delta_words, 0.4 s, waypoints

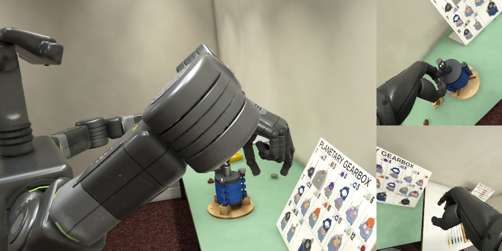R 118 275 693, 0 100 0, 95 0 -33, 21, tips 15 22 124, 15 72 126, 6 44 74, -10 40 66, -22 39 59. L 39 488 1300, 0 100 -1, -99 0 16, 19, tips 16 -29 125, 24 -62 126, 6 -63 125, -10 -43 56, -22 -42 51. Base. Camera 628, -3 24 97, 99 12 0

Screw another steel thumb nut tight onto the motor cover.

R right 0 tipaway 0 close 1t500500500i500499500m500500500r500500500l500499499 L right 0 ccw 19 open 3t500501500i500499500m500499500r500500500l500500500 B500500500
